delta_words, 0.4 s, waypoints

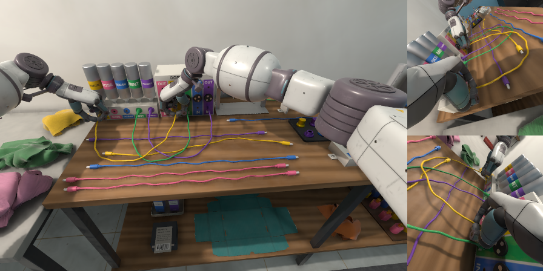R -114 411 666, 5 98 18, -100 4 7, 0, tips 26 47 134, 28 67 136, 9 55 89. L -421 414 626, 7 99 12, -97 10 -24, 0, tips 24 -50 134, 27 -67 136, 8 -56 78. Base. Head -5 38. Camera 1248, 0 62 79, 100 0 0

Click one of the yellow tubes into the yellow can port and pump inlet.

R right 2 down 1 away 5 tipaway 0t498505498i500497498m500500500 L left 2 down 1 away 11 tipaway 0t502486492i503513492m500500500 B500500500 E500500
